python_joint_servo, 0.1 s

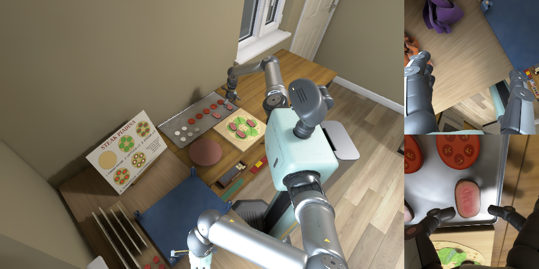R joints 63 103 -101 77 -54 13 -154, 200 -750 30, -2 -1 -100, -74 -67 2, 49, tips 0 -34 130, 23 103 129, 0 33 131, -23 101 131. L joints -24 130 24 117 -66 29 -129, 451 366 296, 0 0 -100, 0 -100 0, 126, tips 0 76 145, 23 -74 147, 0 -74 147, -23 -74 147. Torso joints 803. Base. Camera 457 542 1216, -2 -64 -77, -100 3 1
right.servo_j([1.092, 1.797, -1.767, 1.349, -0.946, 0.226, -2.693])
right.gripper.move(0.049)
right.move_thumb(0.000, -0.034, 0.130)
right.move_index(0.023, 0.103, 0.129)
right.move_middle(0.000, 0.033, 0.131)
right.move_ring(-0.023, 0.101, 0.131)
left.servo_j([-0.424, 2.276, 0.426, 2.048, -1.159, 0.506, -2.255])
left.gripper.move(0.126)
left.move_thumb(0.000, 0.076, 0.145)
left.move_index(0.023, -0.074, 0.147)
left.move_middle(0.000, -0.074, 0.147)
left.move_ring(-0.023, -0.074, 0.147)
torso.move(0.803)
base.move(0.000, 0.000, 0.000)

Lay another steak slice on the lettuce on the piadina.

right.servo_j([1.089, 1.793, -1.779, 1.350, -0.927, 0.221, -2.683])
right.gripper.move(0.050)
right.move_thumb(0.000, -0.035, 0.130)
right.move_ring(-0.023, 0.103, 0.129)
